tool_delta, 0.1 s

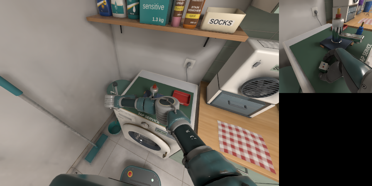R -72 578 470, -5 76 65, 100 3 4, 47, tips 15 15 124, 24 77 125, 6 78 125, -10 40 64, -22 40 57. Base. Head 12 48. Camera 601, 0 75 66, 100 0 0

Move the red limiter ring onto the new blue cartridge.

R500500500500500500499t500500500i500500500m500500500r500500502l500500503 B500500500
